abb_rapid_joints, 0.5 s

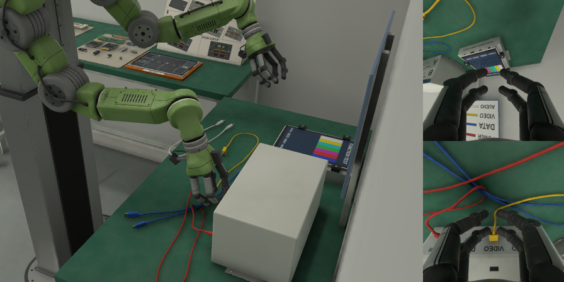R joints -8 -10 29 76 23 -88 -56, 538 -143 40, 37 0 -93, -1 100 0, 12, tips 18 -15 145, 18 13 146, -18 13 145, -18 -13 145. L joints 28 -23 51 82 61 -98 -106, 543 296 193, 62 -25 -75, 37 93 0, 20, tips 18 18 146, 18 -18 146, -18 -18 146, -18 18 146. Torso joints 826. Base. Camera 860 -959 769, -32 78 -54, 91 40 3
T_ROB_R: MoveAbsJ [-8.4,-9.9,29.4,76.1,22.8,-88.4,-55.8], vmax, fine, tool0;
T_ROB_R: g_MoveTo 12.2;
T_ROB_R: Set_thumb [18.2,-15.4,145.4];
T_ROB_R: Set_index [18.4,12.8,145.6];
T_ROB_R: Set_middle [-18.4,13.3,145.2];
T_ROB_R: Set_ring [-18.4,-13.0,145.4];
T_ROB_L: MoveAbsJ [27.6,-22.8,51.3,82.2,60.8,-98.2,-106.1], vmax, fine, tool0;
T_ROB_L: g_MoveTo 20.3;
T_ROB_L: Set_thumb [18.5,18.1,146.3];
T_ROB_L: Set_index [18.4,-18.3,146.5];
T_ROB_L: Set_middle [-18.4,-18.1,146.4];
T_ROB_L: Set_ring [-18.4,17.9,146.4];
Set_torso [826.2];
Set_base [0.0,0.0,0.0];

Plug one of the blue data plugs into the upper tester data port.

T_ROB_R: MoveAbsJ [-8.5,-12.2,32.5,79.1,24.8,-93.1,-54.1], vmax, fine, tool0;
T_ROB_R: g_MoveTo 25.8;
T_ROB_R: Set_thumb [18.1,-20.6,146.3];
T_ROB_R: Set_index [18.4,21.3,146.7];
T_ROB_R: Set_middle [-18.4,21.3,146.6];
T_ROB_R: Set_ring [-18.4,-21.5,147.0];
T_ROB_L: MoveAbsJ [25.4,-24.2,52.4,83.0,61.3,-100.8,-105.6], vmax, fine, tool0;
T_ROB_L: Set_thumb [18.5,18.2,146.4];
T_ROB_L: Set_index [18.4,-18.0,146.4];
T_ROB_L: Set_middle [-18.4,-18.2,146.3];
T_ROB_L: Set_ring [-18.4,18.0,146.4];
Set_base [0.1,0.0,0.0];
